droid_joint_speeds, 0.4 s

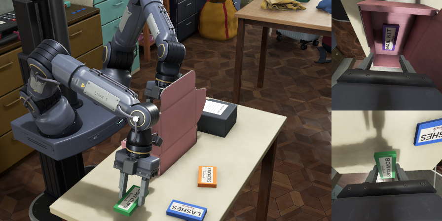R joints 7 44 8 67 -49 72 -84, 599 -353 838, 5 -35 -93, 99 15 0, 49. L joints -33 38 -5 84 6 56 117, 474 -74 892, 1 -38 -92, 100 0 1, 74. Torso joints 376. Base. Camera 1189 -976 1594, -52 69 -50, 81 59 -2

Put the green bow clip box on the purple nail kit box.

[0.06, -0.48, 0.18, 0.36, 0.02, -0.07, -0.66, 0.57, -0.10, -0.22, 0.02, 0.03, -0.29, 0.31, -0.34, 0.22, 0.000, 0.000, 0.000, 0.000]
